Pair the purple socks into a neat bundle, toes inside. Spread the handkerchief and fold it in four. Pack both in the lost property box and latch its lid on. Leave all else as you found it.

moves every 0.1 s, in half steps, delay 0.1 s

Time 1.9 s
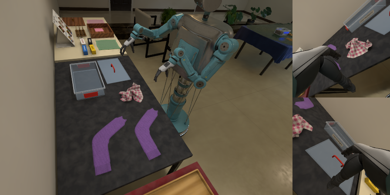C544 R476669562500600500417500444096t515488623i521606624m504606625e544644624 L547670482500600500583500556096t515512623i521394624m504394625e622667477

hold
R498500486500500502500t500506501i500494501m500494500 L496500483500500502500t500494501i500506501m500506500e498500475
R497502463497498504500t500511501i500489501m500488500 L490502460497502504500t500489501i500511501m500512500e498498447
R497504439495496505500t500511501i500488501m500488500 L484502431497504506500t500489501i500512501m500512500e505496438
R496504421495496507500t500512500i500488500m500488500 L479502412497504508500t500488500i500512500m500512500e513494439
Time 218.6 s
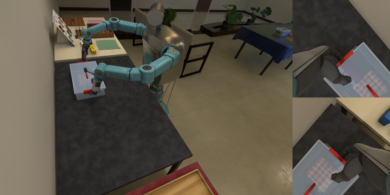C544 R383686543519556420461580547064t515509624i524586625m506590625e438630619 L422686458453557568490421560064t515491624i524413625m507411625e514632434

R506500489t500487500i500507501m499500502 L498496512t500513500i500494501m499498502
R499498504492496497500i500509501m500501502 L504494499507504505500i500493501m499497502
R495494518496494499500i500509500m500502501 L511494483503504505500i500495501m499497501
R492484527499490504500i500505499m500503500 L516486474497508504500i500496500m500497500
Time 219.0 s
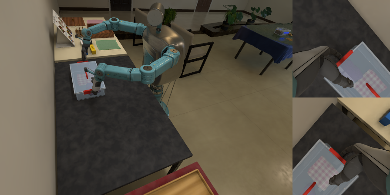C544 R383685544522554419461581544083t515496624i524596626m506591627e439630620 L422685458453554570493419558083t515504624i524405626m506407627e516632432

R494474529501486510500i500501499m500506499 L518474474491516505500i500497499m501496498
R498466526504478515500 L517464482487522506500m501496498
R503460523506474517500m500504499e505474519 L518460488483526508500
R505454519507470519500 L520456491480528509500e520470489
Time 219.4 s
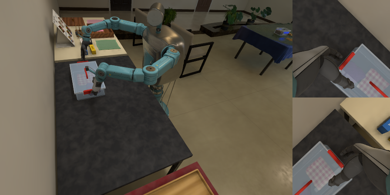C544 R382678550528559424447575539088t515495624i524598625m506598626e440627624 L427678453461559571506425566088t515505624i524402626m507402625e520629430

R507454519507470519500 L519454493480530509500
R508454517507470521500 L517454492480530509500
R506456517507470521500 L517456492479530507500
R506454517507470519500 L517454492479530507500
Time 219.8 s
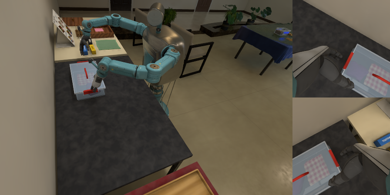C544 R384670554533566433430565530088t515495624i524598625m506599626e441622628 L431670451471566569523435572088t515505624i524401626m507401625e524623428

R508454517507470519500 L517454494481530507500
R508456517507470519500 L517456494480530509500
R506458517507472519500 L517458494481528507500
R506464513506476515500 L513464496485524506500
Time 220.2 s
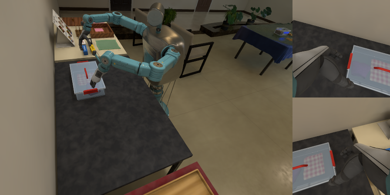C544 R385661558536575444416552516088t515495624i524598625m506599626e443619631 L435660450482575564543448574088t515505624i524401626m507401625e527620427

R504472511504482513500 L510472498489518504500
R501486506503490507500 L507486497493510503500
L502496498
hold
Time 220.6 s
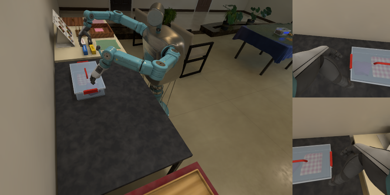C544 R386656560536579451411546508088t515495624i524598625m506599626e444618632 L437656449486579560552455572088t515505624i524401626m507401625e528618426

hold
hold
hold
hold
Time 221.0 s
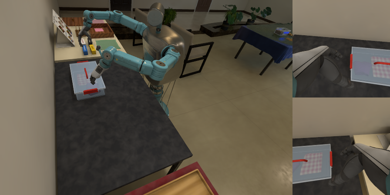C544 R386656560536579451411546508088t515495624i524598625m506599626e444618632 L437656449486579560552454572088t515505624i524401626m507401625e528618426

hold
hold
hold
hold
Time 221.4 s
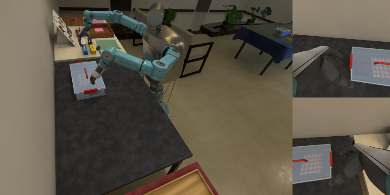C544 R386656560536579451411546508088t515495624i524598625m506599626e444618632 L437656449486579560552454572088t515505624i524401626m507401625e528618426

done
